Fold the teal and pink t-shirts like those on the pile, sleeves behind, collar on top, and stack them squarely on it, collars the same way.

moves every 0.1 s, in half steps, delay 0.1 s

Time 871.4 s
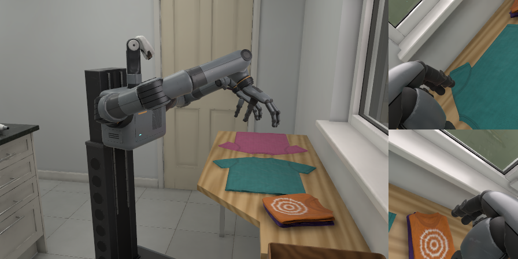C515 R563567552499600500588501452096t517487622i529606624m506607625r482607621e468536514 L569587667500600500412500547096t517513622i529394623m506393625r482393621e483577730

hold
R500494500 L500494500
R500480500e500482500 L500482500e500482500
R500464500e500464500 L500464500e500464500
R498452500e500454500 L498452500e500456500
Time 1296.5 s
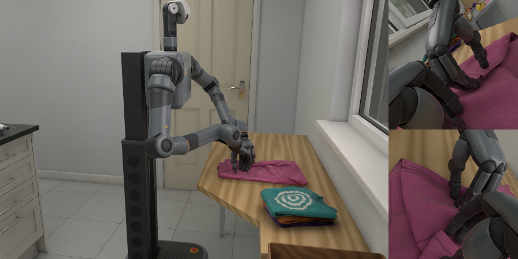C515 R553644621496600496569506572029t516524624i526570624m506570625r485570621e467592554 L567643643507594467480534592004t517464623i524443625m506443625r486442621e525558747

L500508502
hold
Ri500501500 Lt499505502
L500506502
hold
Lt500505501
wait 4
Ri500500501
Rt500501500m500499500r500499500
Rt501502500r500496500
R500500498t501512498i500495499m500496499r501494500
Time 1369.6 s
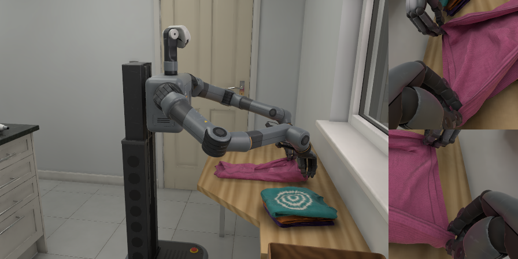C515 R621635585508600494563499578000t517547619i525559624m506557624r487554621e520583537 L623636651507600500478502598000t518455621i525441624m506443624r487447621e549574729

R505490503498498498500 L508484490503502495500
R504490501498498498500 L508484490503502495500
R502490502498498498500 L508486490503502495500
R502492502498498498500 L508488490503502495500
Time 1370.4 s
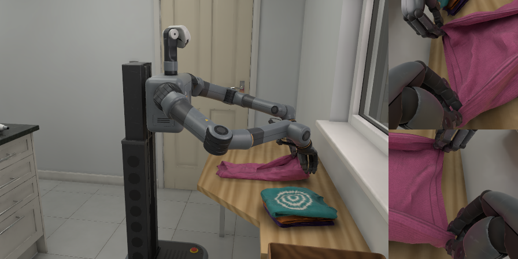C515 R622632586511599492560500580000t517547619i525559624m506557624r487554621e522581537 L627630647512599505481497598000t518455621i525441624m506443624r487447621e552572725

hold
hold
hold
L499498494502500498500i498523490
R500500500502500500500 L500496488504502497500
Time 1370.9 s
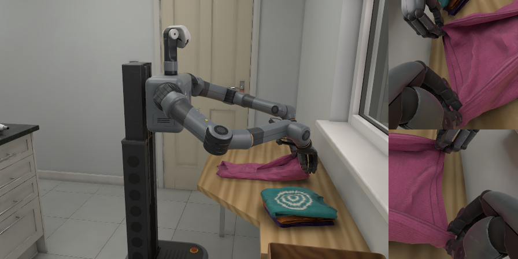C515 R622632586511599492560500580000t517547619i525559624m506557624r487554621e522581537 L628630647513599505481497598000t518455621i525441624m506443624r487447621e552572725

R500500500502500498500 L501494484506502499500
R500500500502500498500 L501494482506502499500t505470482r500501500
R500500500504500497500 L500494478506504497500
R500500500504500497500 L500496476508504497500
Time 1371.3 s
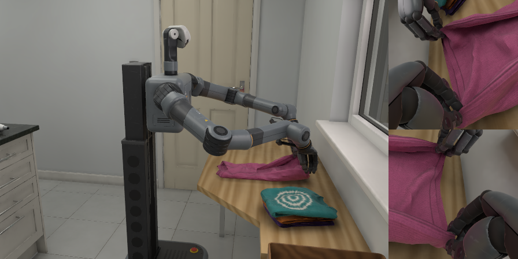C515 R622632586512599493560498580000t517547619i525559624m506557624r487554621e521581537 L628629643514599509482494598000t518455621i525441624m506444624r487447621e554571722

R498500500504500497500 L499498472508504497500
R498500500504498497500 L501500471508504497500
R500502500506498497500 L501504469508504497500
R500502498506500497500 L501510469510504496500
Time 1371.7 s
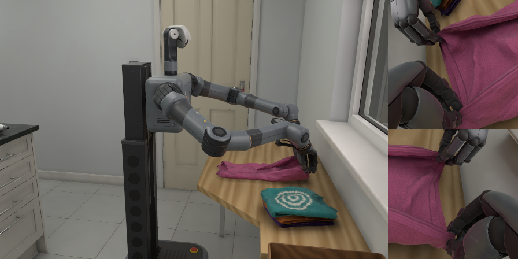C515 R622632587514599496559494580000t517547619i525559624m506557624r487554621e520582536 L628628637517598514485488598000t518455621i525441624m506444624r487448621e556570717

R498502498503500495500 L498514468510504496500
R498500500503500495500 L500514467508504497500
R500500500504500497500 L499516472508502499500
R500500500504500497500 L500516476508502501500
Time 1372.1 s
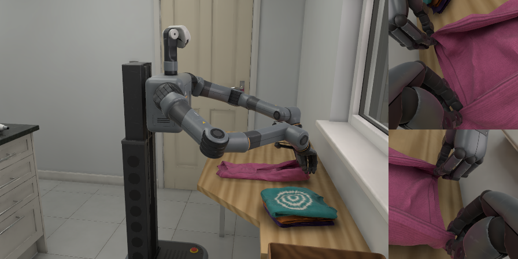C515 R622632587517599500559490580000t517547619i525559624m506557624r487554621e518583535 L629632631519596520488482598000t518455621i525441624m506444624r487448621e558571709

R500502500504500497500 L500518478506502501500e507496468
R498502500504498497500 L499518480506502499500
R498500500504498497500 L499518484504502499500
R500500500504500497500r500499500 L500518488504502501500
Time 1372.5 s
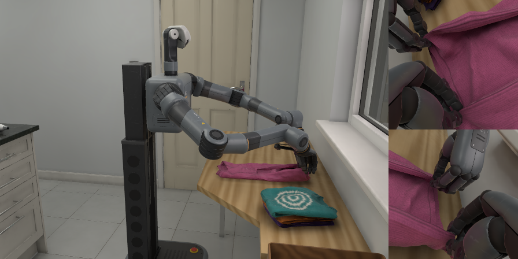C515 R622632587519598502558487580000t517547619i525559624m506557624r487554621e517584535 L629635626519595525489477597000t518455621i525441624m506444624r487448621e560571702

L500516490
R500500500502500500500 L498512490504500499500
L499508494
hold
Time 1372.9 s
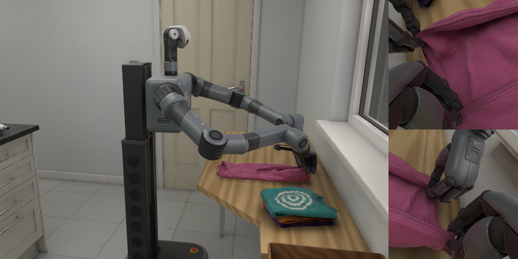C515 R622632587520598504558485580000t517547619i525559624m506557624r487553621e517585535 L629639624518594528490474596000t518455621i525441624m506444624r487448621e560572698

hold
hold
hold
Lt505469482
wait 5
L500500500498500500500t504471483
L500500500496500501500t502483492i499515494m500506498r500497500
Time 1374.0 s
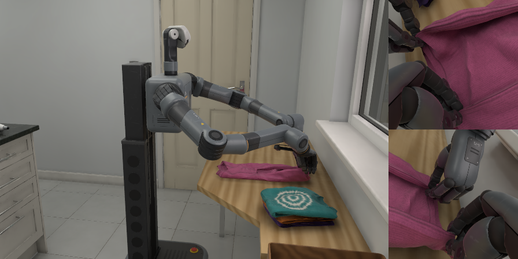C515 R622632587520598504558485580000t517547619i525559624m506557624r487553621e517585535 L629639624519594528490474596000t518455621i525441625m506443624r487448621e560572697

L500500500494500501500t500503500i500503499m500499500r499493500
L500500500494500499500t499511503i500499500m500497501r499493500
L500500500492500499500t499517503i501495500m500492501r499491500
L500500498492500499500t499513503i500497501m500495501r500497500
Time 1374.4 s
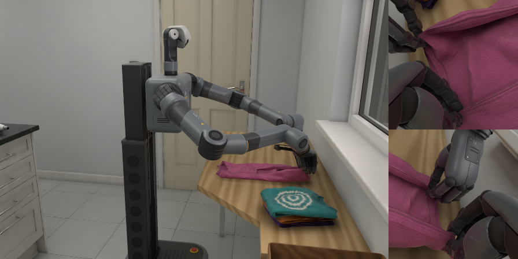C515 R622632587520598504558485580000t517547619i525559624m506557624r487553621e517585535 L629639623519595524490478597000t517458621i525442624m506443624r486442621e560573699

L500498498492500499500t500510500i501494500m500493500r499494500
L499498496492500499500t500501500i500499500m500499500r500498500
L499498494490500500500t500504500i500495500m500496500r499494500
L500496490488500500500t500501500i500498500m500499500r500498500
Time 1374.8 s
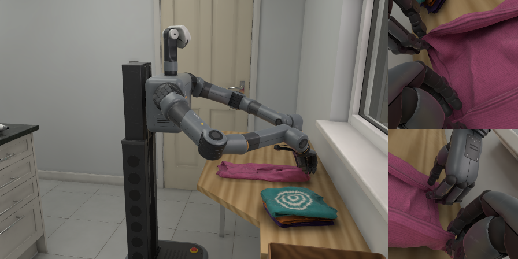C515 R622632587520598504558485580000t517547619i525559624m506557624r487553621e517585535 L629639623519597518490484598019t517472624i525436625m506435625r486436621e559574701

L500494490488500500500t500504500i500495500m500496500r500496500
L501492492487500498500t500501500i500499500m500499500r500499500
L500488498487500498500t500503500i500497500m500497500r500497500
L498482502488498500500
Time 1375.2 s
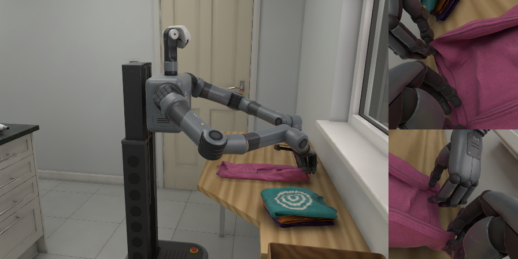C515 R622632587520598504558485580000t517547619i525559624m506557624r487553621e517585535 L629638620520598509490493599025t517474624i525432625m506433625r486432621e558575703

L497472507490496500500i500498500m500498500r500498500
L498468511489494498500
L498468513489492498500
L499474516490492500500
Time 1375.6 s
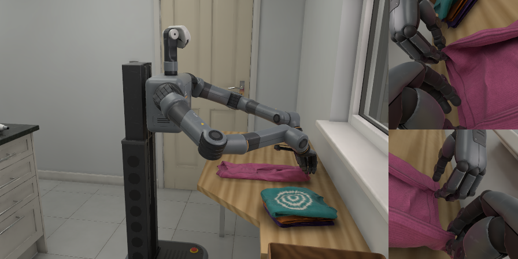C515 R622632587520598504558485580000t517547619i525559624m506557624r487553621e517585535 L629632621521598501487502599029t517476624i526431625m506431625r485430621e557575709

L499482518490492500500
L498488521490490502500
L496488523490488502500
L497488527490486502500e488496537
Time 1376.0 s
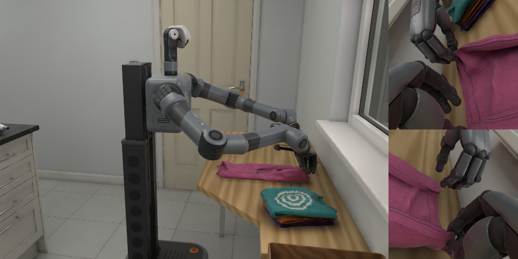C515 R622632587520598504558485580000t517547619i525559624m506557624r487553621e517585535 L628628625522598495480509598029t517476624i526430625m506430625r485430621e555576716

L499488531492484501500
L500490533492484501500
L498492535492484503500
L498494537492482503500
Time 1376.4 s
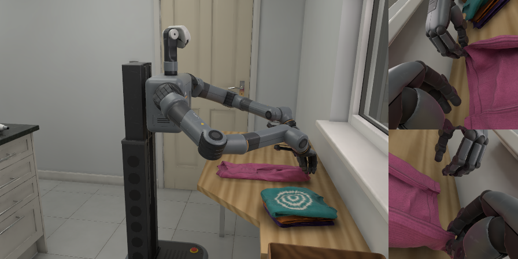C515 R622632587520598504558485580000t517547619i525559624m506557624r487553621e517585535 L628625631522597491469516594029t517476624i526430625m506430625r485430621e551576724

L499496539492482503500
L499496541492482503500
L499496541492480503500
L497496543492480503500
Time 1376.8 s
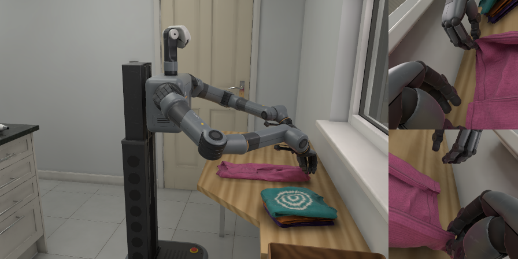C515 R622632587520598504558485580000t517547619i525559624m506557624r487553621e517585535 L627624640521597488456520588029t517476624i526430625m506430625r485430621e546577731

L497498543492480503500
L499500541494482501500
L500500524496488501500
hold
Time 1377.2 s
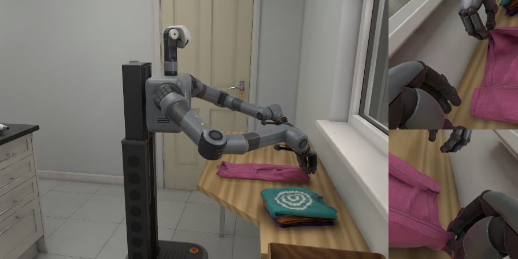C515 R622632587520598504558485580000t517547619i525559624m506557624r487553621e517585535 L627624649521597486443524579029t517476624i526430625m506430625r485430621e540578738

hold
hold
hold
hold
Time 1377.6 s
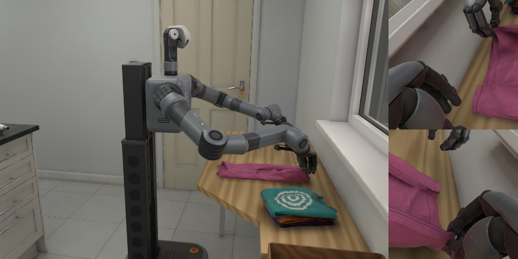C515 R622632587520598504558485580000t517547619i525559624m506557624r487553621e517585535 L627624650521597485442525577029t517476624i526430625m506430625r485430621e539579739

R501498504498500500500
R503496508494500501500
R504494510490498502500
R504492511490498504500
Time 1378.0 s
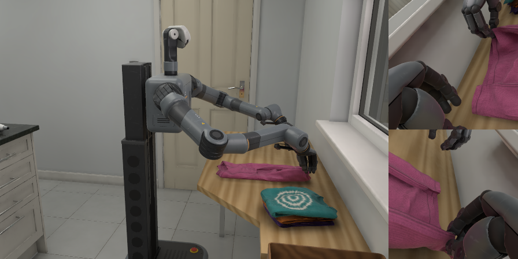C515 R623632587519598501558487580000t517547619i525559624m506557624r487553621e518584535 L627624650521597485442525577029t517476624i526430625m506430625r485430621e539579738

R505494515489498504500
R505494517489496504500
R505496519487496504500
R508496521487496504500
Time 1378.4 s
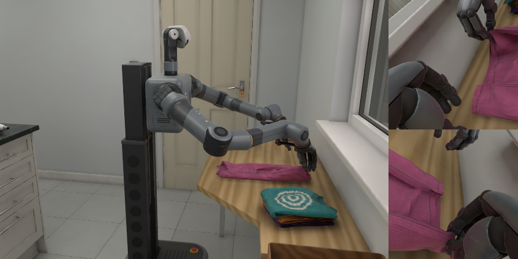C515 R623631590516598493556496583000t517547619i525559624m506557624r487553621e521583538 L627624650521597485442525577029t517476624i526430625m506430625r485430621e539579738

R508500523487494504500
R508500525487494504500
R509504527487494504500
R511508527486494502500
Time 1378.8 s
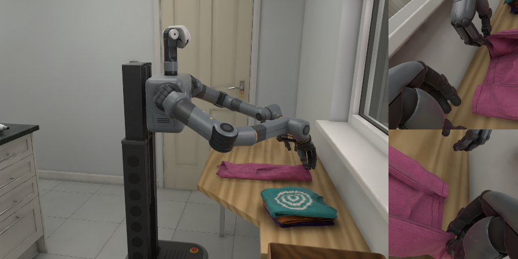C515 R625631596514598484553507585000t517547619i525559624m506557624r487553621e527580543 L627624650521597485442525577029t517476624i526430625m506430625r485430621e539579738

R509512529488494502500
R509512529489494504500
R508514525490494504500
R510514523492494503500
